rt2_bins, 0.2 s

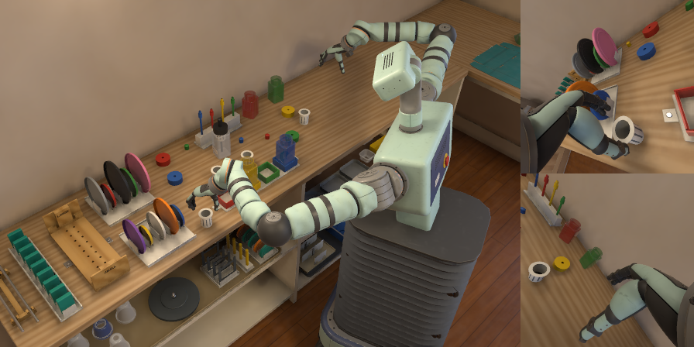R 483 -457 202, 0 1 -100, 99 -14 0, 81, tips 13 -10 103, 18 89 104, 3 90 105. L 596 328 83, -1 0 -100, -94 -34 1, 60, tips 13 -3 104, 20 -75 106, 5 -75 105. Base. Camera -126 1331 1361, 34 -65 -68, -89 -46 0

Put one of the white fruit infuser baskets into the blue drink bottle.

0 128 128 128 128 128 128 0 128 128 128 128 128 128 128 128 128 128 129 125 128 128 128 66 128 128 128 128 128 128 128 128 128 128 128 128
